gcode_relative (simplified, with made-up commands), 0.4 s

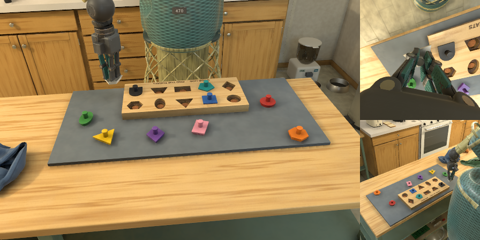R 528 -236 111, 0 -1 -100, 47 88 -1, 14. Base. Camera 1520 50 645, -80 -4 -60, -3 100 -2

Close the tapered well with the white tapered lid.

G91 G1 X2.0 Y96.4 Z12.8 A0.0 B0.1 C-1.1 S10.3
